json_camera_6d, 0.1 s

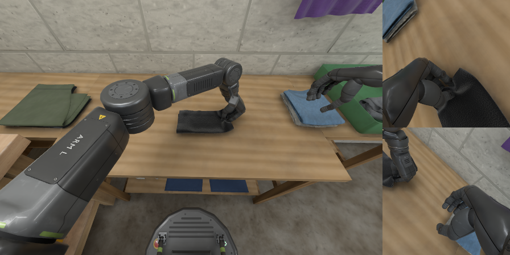R 382 -75 423, -13 61 78, -25 -78 57, 35, tips 15 22 124, 21 72 125, 4 72 125, -12 72 121, -28 75 109. L 151 -35 607, -30 56 77, -95 -17 -25, 0, tips 16 -34 125, 27 -49 125, 2 -48 125, -13 -47 122, -28 -48 110. Base. Head 0 46. Camera 1268, 0 -58 -81
{"right": {"position": [0.382, -0.075, 0.423], "rotation": [-0.959, 0.121, -0.256, -0.251, -0.784, 0.569], "gripper": 0.035, "thumb": [0.015, 0.022, 0.124], "index": [0.021, 0.072, 0.125], "middle": [0.004, 0.072, 0.125], "ring": [-0.012, 0.072, 0.121], "little": [-0.028, 0.075, 0.109]}, "left": {"position": [0.151, -0.035, 0.607], "rotation": [0.015, 0.811, -0.584, -0.953, -0.165, -0.254], "gripper": 0.000, "thumb": [0.016, -0.034, 0.125], "index": [0.027, -0.049, 0.125], "middle": [0.002, -0.048, 0.125], "ring": [-0.013, -0.047, 0.122], "little": [-0.028, -0.048, 0.110]}, "base": [0.000, 0.000, 0.000], "head": [0.001, 0.799]}

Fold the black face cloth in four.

{"right": {"position": [0.382, -0.075, 0.423], "rotation": [-0.959, 0.120, -0.256, -0.250, -0.784, 0.569], "gripper": 0.035, "thumb": [0.015, 0.022, 0.124], "index": [0.021, 0.072, 0.125], "middle": [0.004, 0.072, 0.125], "ring": [-0.012, 0.072, 0.121], "little": [-0.028, 0.075, 0.109]}, "left": {"position": [0.149, -0.044, 0.598], "rotation": [0.015, 0.810, -0.586, -0.959, -0.154, -0.237], "gripper": 0.000, "thumb": [0.019, -0.066, 0.111], "index": [0.020, -0.036, 0.119], "middle": [0.004, -0.040, 0.121], "ring": [-0.013, -0.048, 0.122], "little": [-0.028, -0.048, 0.110]}, "base": [0.000, 0.000, 0.000], "head": [-0.002, 0.798]}
